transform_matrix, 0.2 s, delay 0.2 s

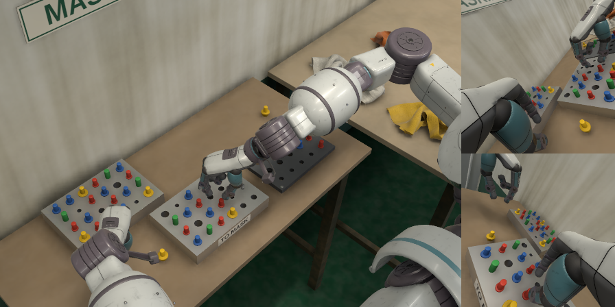R 658 283 913, 8 8 -99, 75 66 11, 11, tips 22 36 154, 23 80 155, 9 54 93. L 648 566 945, 20 -12 -97, -84 49 -23, 11, tips 21 -36 153, 23 -80 155, 9 -54 93. Base. Camera -91 840 2031, 54 -43 -72, -61 -79 1
right matrix: -0.660 0.747 0.084 0.658 0.751 0.655 0.077 0.283 0.002 0.113 -0.994 0.913; gripper: 0.011; thumb: 0.022 0.036 0.154; index: 0.023 0.080 0.155; middle: 0.009 0.054 0.093
left matrix: -0.503 -0.840 0.203 0.648 -0.864 0.490 -0.115 0.566 -0.003 -0.234 -0.972 0.945; gripper: 0.011; thumb: 0.021 -0.036 0.153; index: 0.023 -0.080 0.155; middle: 0.009 -0.054 0.093
base: 0.000 0.000 0.000

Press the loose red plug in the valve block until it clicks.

right matrix: -0.660 0.745 0.097 0.664 0.751 0.654 0.087 0.288 0.001 0.131 -0.991 0.891; gripper: 0.010; middle: 0.009 0.054 0.092
left matrix: -0.503 -0.840 0.203 0.649 -0.864 0.490 -0.116 0.567 -0.002 -0.233 -0.972 0.944; index: 0.023 -0.080 0.154; middle: 0.008 -0.054 0.093
